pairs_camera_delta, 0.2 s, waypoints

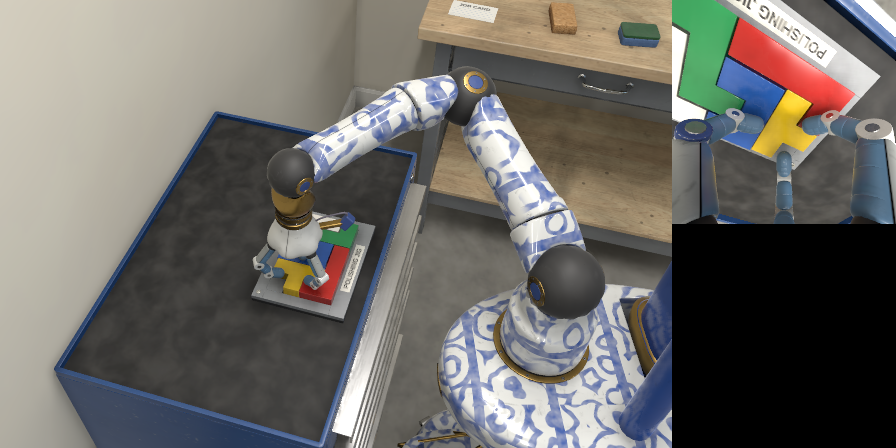R -69 86 1274, -1 65 76, -28 73 -62, 46, tips 0 -33 133, 26 15 133, -26 15 133. Base. Camera 1053, 1 -66 -75

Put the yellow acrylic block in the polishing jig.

grip=+3 thumb thumb_x=+0 thumb_y=+0 thumb_z=-1 index index_x=+2 index_y=+1 index_z=+0 middle middle_x=-2 middle_y=+1 middle_z=+0 | base forward=+0 left=+0 turn_left=+0.0
